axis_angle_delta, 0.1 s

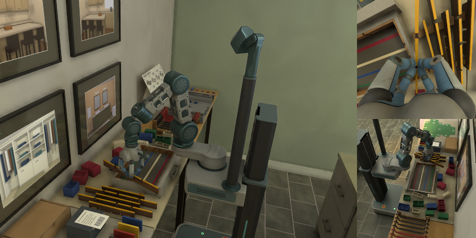R 421 218 889, 0 0 -100, 90 43 0, 7, tips 0 -12 156, 13 0 156, 0 13 156, -13 0 156. Base. Camera -83 1344 1749, 22 -88 -41, -96 -28 7

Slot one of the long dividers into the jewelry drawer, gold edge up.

position: -0.7 -2.8 0.0; rotation: 0.01 -0.01 -1.00 10.0; gripper: 0.0; thumb: 0.0 2.4 -1.5; index: -3.5 0.0 -2.7; middle: 0.0 -3.5 -2.7; ring: 3.4 0.0 -2.6
base: 0.0 0.0 0.0
